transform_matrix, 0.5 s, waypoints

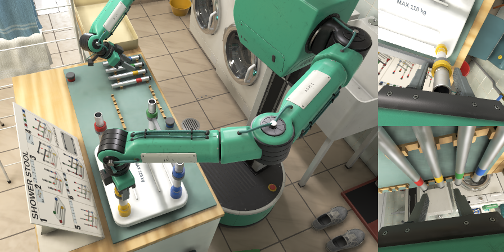R 441 -428 922, -69 13 -71, -19 -98 0, 50. L 770 152 1038, 0 0 -100, 4 100 0, 50. Base. Camera 921 592 1906, -41 -48 -78, -82 56 8
right matrix: 0.697 -0.190 -0.692 0.441 -0.134 -0.982 0.135 -0.428 -0.705 -0.001 -0.709 0.922; gripper: 0.050
left matrix: -0.999 0.036 0.003 0.770 0.036 0.999 -0.001 0.152 -0.003 -0.001 -1.000 1.038; gripper: 0.050
base: 0.000 0.000 0.000

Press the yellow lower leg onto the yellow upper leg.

right matrix: 0.697 -0.191 -0.691 0.442 -0.134 -0.982 0.135 -0.426 -0.704 -0.001 -0.710 0.896; gripper: 0.034
left matrix: -0.999 0.036 0.003 0.770 0.036 0.999 -0.002 0.153 -0.004 -0.002 -1.000 1.037
